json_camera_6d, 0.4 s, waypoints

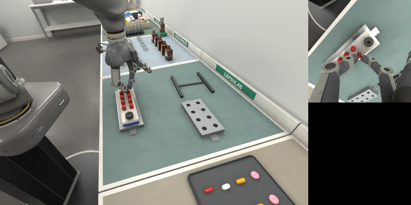R -107 -66 596, 6 76 65, 49 -59 64, 5, tips 0 -15 176, 30 125 157, 0 13 178, -30 125 157. Base. Camera 407, -6 -76 -65
{"arm": {"position": [-0.107, -0.066, 0.596], "rotation": [-0.867, -0.282, 0.410, 0.494, -0.589, 0.640], "gripper": 0.005, "thumb": [0.000, -0.015, 0.176], "index": [0.030, 0.125, 0.157], "middle": [0.000, 0.013, 0.178], "ring": [-0.030, 0.125, 0.157]}, "base": [0.000, 0.000, 0.000]}

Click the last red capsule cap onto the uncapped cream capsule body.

{"arm": {"position": [-0.106, -0.060, 0.601], "rotation": [-0.867, -0.282, 0.410, 0.494, -0.589, 0.639], "gripper": 0.000, "thumb": [0.000, -0.009, 0.175], "index": [0.030, 0.123, 0.159], "middle": [0.000, 0.004, 0.176], "ring": [-0.030, 0.124, 0.158]}, "base": [0.000, 0.000, 0.000]}
